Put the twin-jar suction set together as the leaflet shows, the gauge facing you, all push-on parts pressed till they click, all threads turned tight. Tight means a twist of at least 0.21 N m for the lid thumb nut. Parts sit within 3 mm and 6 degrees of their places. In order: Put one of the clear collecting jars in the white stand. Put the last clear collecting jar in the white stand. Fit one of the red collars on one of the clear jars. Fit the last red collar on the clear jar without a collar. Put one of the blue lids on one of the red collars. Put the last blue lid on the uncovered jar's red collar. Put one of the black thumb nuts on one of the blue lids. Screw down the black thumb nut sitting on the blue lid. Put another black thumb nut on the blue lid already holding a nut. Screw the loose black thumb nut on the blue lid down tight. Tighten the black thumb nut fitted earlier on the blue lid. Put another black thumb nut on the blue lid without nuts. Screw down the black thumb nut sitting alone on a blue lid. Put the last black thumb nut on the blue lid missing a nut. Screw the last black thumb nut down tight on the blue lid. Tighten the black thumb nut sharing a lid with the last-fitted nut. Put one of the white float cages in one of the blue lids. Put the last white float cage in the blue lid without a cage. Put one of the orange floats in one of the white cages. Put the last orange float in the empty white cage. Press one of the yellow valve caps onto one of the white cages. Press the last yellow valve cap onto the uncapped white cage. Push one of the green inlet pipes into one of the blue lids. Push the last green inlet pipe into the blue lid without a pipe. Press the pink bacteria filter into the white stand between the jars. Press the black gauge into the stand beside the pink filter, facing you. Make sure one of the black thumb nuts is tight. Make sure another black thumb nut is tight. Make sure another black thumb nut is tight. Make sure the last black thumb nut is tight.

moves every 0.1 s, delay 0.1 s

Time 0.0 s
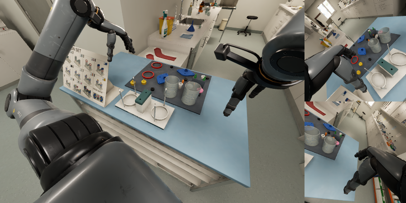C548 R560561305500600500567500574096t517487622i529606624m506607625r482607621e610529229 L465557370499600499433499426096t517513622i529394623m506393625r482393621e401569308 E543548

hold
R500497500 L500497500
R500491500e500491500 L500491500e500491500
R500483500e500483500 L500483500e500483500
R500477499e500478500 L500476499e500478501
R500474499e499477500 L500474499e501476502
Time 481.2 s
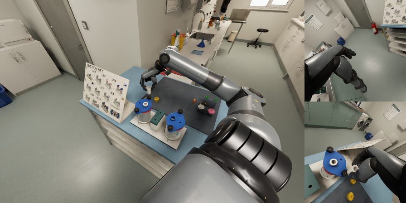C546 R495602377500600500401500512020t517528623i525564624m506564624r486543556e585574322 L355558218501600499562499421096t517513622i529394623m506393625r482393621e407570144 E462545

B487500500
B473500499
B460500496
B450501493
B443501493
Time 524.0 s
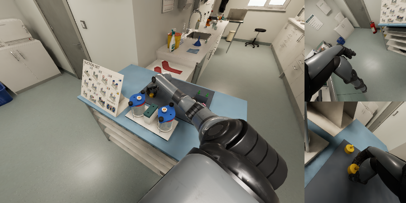C546 R498653421500600500420500560029t517522623i525568624m506566624r487541564e552599326 L355559218501600499562499421096t517513622i529394623m506393625r482393621e407570145 E462545

hold
Rr500500497
hold
hold
Rt502527492r500501497
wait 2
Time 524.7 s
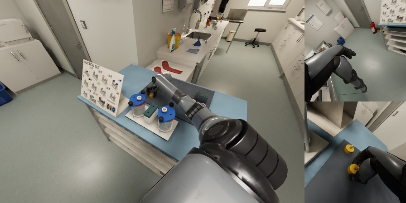C546 R498653421500600500420500560028t517522624i525568624m506565624r487541559e552599326 L355559218501600499562499421096t517513622i529394623m506393625r482393621e407570145 E462545

hold
Rr500501499
R500500500
R500497500
R500486500500499500500
R500472499500497500500
R498460495500494500500
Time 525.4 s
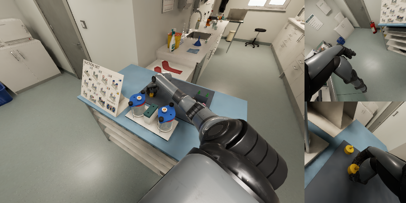C546 R498650421500600500420500560028t516522623i525568625m506566624r486543556e553598326 L355559218501600499562499421096t517513622i529394623m506393625r482393621e407570144 E462545

R496453489500491500500
R493453482499490500500
R490455477499489500500
R488459471499489500500
R487462467499489500500
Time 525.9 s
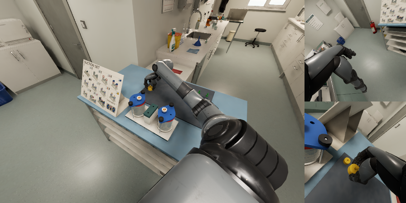C546 R495627413500600501411500547028t516522623i525568625m506566625r486543556e559594327 L355559218501600499562499421096t517513622i529394623m506393625r482393621e407570144 E462545

R485467463499490500500
R484469461499490501500
R483474458499489501500
R482477457499489500500
R481484456499490500500
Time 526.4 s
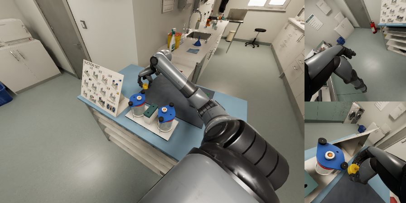C546 R487609393500600501404499528028t516522623i525568625m506566625r486543556e564594325 L355559218501600499562499421096t517513622i529394623m506393625r482393621e407570144 E462545

R482490457499490500500
R487501467499492500500
R492509481499495500500
R496509492
R499504498499499500500
